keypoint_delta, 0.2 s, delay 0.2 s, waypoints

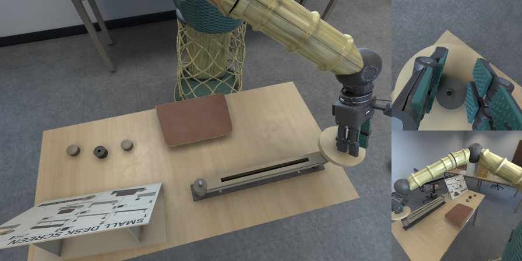R 444 551 238, 33 82 -47, -81 -1 -58, 33. Base. Camera 1507, -1 89 46, 100 1 0

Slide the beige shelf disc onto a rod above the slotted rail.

R498506500493500495507500505 B501500500
